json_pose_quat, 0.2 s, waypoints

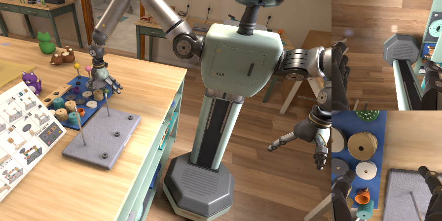R 162 -665 949, 1 0 -100, -22 98 0, 110, tips 0 -65 145, 23 103 129, 0 63 147, -23 103 129. L 415 251 1089, 0 0 -100, 0 -100 0, 126, tips 0 76 145, 23 -74 147, 0 -74 147, -23 -74 147. Base. Camera 987 -59 1611, -75 -21 -63, -31 95 7
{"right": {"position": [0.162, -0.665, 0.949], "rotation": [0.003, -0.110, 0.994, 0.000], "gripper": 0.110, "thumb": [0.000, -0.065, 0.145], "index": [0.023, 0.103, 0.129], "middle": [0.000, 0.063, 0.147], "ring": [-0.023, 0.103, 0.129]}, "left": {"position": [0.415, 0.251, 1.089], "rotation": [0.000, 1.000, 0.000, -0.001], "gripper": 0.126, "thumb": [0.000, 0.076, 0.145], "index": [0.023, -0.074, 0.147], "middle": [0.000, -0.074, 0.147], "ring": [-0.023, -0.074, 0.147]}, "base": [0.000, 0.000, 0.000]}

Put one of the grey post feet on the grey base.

{"right": {"position": [0.187, -0.805, 0.949], "rotation": [0.004, -0.109, 0.994, -0.002], "gripper": 0.074, "thumb": [0.000, -0.050, 0.145], "index": [0.023, 0.102, 0.129], "middle": [0.000, 0.041, 0.147], "ring": [-0.023, 0.102, 0.129]}, "left": {"position": [0.415, 0.250, 1.089]}, "base": [0.000, 0.000, 0.001]}
